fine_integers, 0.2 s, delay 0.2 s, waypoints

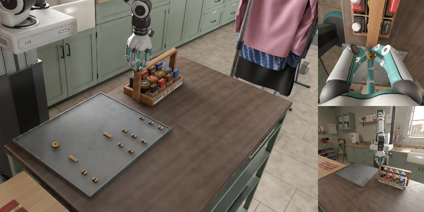R 510 230 1061, 0 0 -100, 68 -74 0, 20, tips 0 -17 146, 16 -6 147, 11 15 146, -12 15 146, -17 -6 147. Base. Camera 1215 -725 1683, -43 70 -57, 82 57 9
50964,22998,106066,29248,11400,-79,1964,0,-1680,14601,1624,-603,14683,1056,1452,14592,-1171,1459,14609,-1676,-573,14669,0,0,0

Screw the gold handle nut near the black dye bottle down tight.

51080,22903,106178,31373,-1527,-65,523,0,-693,14054,107,213,13774,107,269,13740,-240,308,13798,-83,-220,13835,-10,-14,-1
